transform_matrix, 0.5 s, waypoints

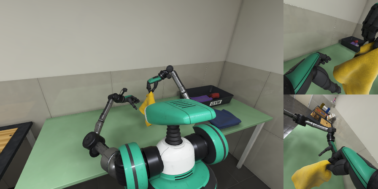R 560 -86 340, 4 13 -99, 33 93 13, 0, tips 15 42 124, 22 55 127, 4 43 122, -12 47 121, -27 49 109. L 621 5 215, -31 -68 -67, -88 46 -6, 92, tips 15 7 124, 21 -100 126, 4 -100 125, -13 -100 122, -27 -99 105. Base. Camera -271 288 774, 84 -30 -45, -34 -94 1
right matrix: -0.943 0.331 0.042 0.560 0.333 0.934 0.128 -0.086 0.003 0.135 -0.991 0.340; gripper: 0.000; thumb: 0.015 0.042 0.124; index: 0.022 0.055 0.127; middle: 0.004 0.043 0.122; ring: -0.012 0.047 0.121; little: -0.027 0.049 0.109
left matrix: -0.351 -0.884 -0.309 0.621 -0.572 0.463 -0.677 0.005 0.741 -0.060 -0.668 0.215; gripper: 0.092; thumb: 0.015 0.007 0.124; index: 0.021 -0.100 0.126; middle: 0.004 -0.100 0.125; ring: -0.013 -0.100 0.122; little: -0.027 -0.099 0.105
base: 0.000 0.000 0.000

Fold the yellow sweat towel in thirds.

right matrix: -0.943 0.330 0.042 0.560 0.333 0.934 0.128 -0.086 0.003 0.135 -0.991 0.340; thumb: 0.020 0.079 0.104; index: 0.018 0.029 0.115; middle: 0.005 0.040 0.120
left matrix: -0.351 -0.884 -0.309 0.609 -0.572 0.464 -0.677 -0.023 0.741 -0.061 -0.668 0.196; little: -0.028 -0.100 0.105
